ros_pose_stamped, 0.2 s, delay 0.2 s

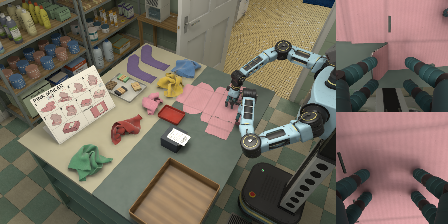R 505 -50 17, 0 0 -100, 0 100 0, 57, tips 19 -37 131, 19 36 131, -19 36 131, -19 -37 131. L 388 102 83, 2 -16 -99, 9 -98 16, 36, tips 19 25 131, 19 -27 131, -19 -27 131, -19 25 131. Base. Camera 211 1220 1233, 36 -58 -73, -84 -54 1
right_pose: {position: {x: 0.5049, y: -0.0496, z: 0.0173}, orientation: {x: 0.000, y: 1.000, z: 0.001, w: 0.000}}
right_gripper: {position: 0.0575}
right_thumb: {thumb_x: 0.0186, thumb_y: -0.0373, thumb_z: 0.1311}
right_index: {index_x: 0.0186, index_y: 0.0363, index_z: 0.1312}
right_middle: {middle_x: -0.0186, middle_y: 0.0362, middle_z: 0.1312}
right_ring: {ring_x: -0.0186, ring_y: -0.0374, ring_z: 0.1312}
left_pose: {position: {x: 0.3876, y: 0.1016, z: 0.0828}, orientation: {x: 0.996, y: 0.047, z: 0.004, w: 0.082}}
left_gripper: {position: 0.0360}
left_thumb: {thumb_x: 0.0186, thumb_y: 0.0251, thumb_z: 0.1312}
left_index: {index_x: 0.0186, index_y: -0.0271, index_z: 0.1310}
left_middle: {middle_x: -0.0186, middle_y: -0.0274, middle_z: 0.1310}
left_ring: {ring_x: -0.0186, ring_y: 0.0252, ring_z: 0.1312}
base: {forward: 0.0000, left: 0.0000, turn_left: 0.000}

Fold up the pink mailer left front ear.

right_pose: {position: {x: 0.5050, y: -0.0503, z: 0.0106}, orientation: {x: 0.000, y: 1.000, z: 0.002, w: -0.003}}
right_gripper: {position: 0.0589}
right_thumb: {thumb_x: 0.0186, thumb_y: -0.0374, thumb_z: 0.1311}
right_index: {index_x: 0.0186, index_y: 0.0385, index_z: 0.1317}
right_middle: {middle_x: -0.0186, middle_y: 0.0392, middle_z: 0.1312}
right_ring: {ring_x: -0.0186, ring_y: -0.0372, ring_z: 0.1312}
left_pose: {position: {x: 0.3937, y: 0.0415, z: 0.0750}, orientation: {x: 0.995, y: 0.046, z: 0.004, w: 0.091}}
left_gripper: {position: 0.0300}
left_thumb: {thumb_x: 0.0186, thumb_y: 0.0258, thumb_z: 0.1305}
left_index: {index_x: 0.0186, index_y: -0.0217, index_z: 0.1303}
left_middle: {middle_x: -0.0186, middle_y: -0.0209, middle_z: 0.1303}
left_ring: {ring_x: -0.0186, ring_y: 0.0257, ring_z: 0.1309}
base: {forward: 0.0000, left: 0.0001, turn_left: 0.000}
